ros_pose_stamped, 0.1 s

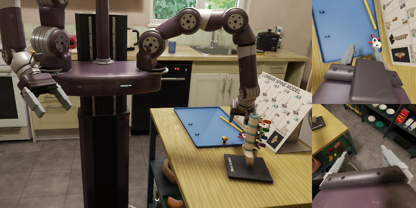R 299 -163 303, 58 53 -62, 74 -65 13, 94. L 96 593 127, -54 22 -82, 39 92 -1, 54. Base. Camera 1101 -48 627, -90 23 -36, 22 97 4
right_pose: {position: {x: 0.2985, y: -0.1633, z: 0.3032}, orientation: {x: -0.808, y: -0.397, z: -0.417, w: 0.124}}
right_gripper: {position: 0.0940}
left_pose: {position: {x: 0.0958, y: 0.5931, z: 0.1272}, orientation: {x: -0.189, y: -0.934, z: -0.055, w: 0.298}}
left_gripper: {position: 0.0540}
base: {forward: 0.0000, left: 0.0000, turn_left: 0.000}

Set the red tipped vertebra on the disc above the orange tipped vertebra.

right_pose: {position: {x: 0.2986, y: -0.1633, z: 0.3031}, orientation: {x: -0.808, y: -0.397, z: -0.418, w: 0.123}}
left_pose: {position: {x: 0.0896, y: 0.6251, z: 0.1145}, orientation: {x: -0.110, y: -0.945, z: -0.034, w: 0.306}}
base: {forward: -0.0002, left: -0.0001, turn_left: 0.000}
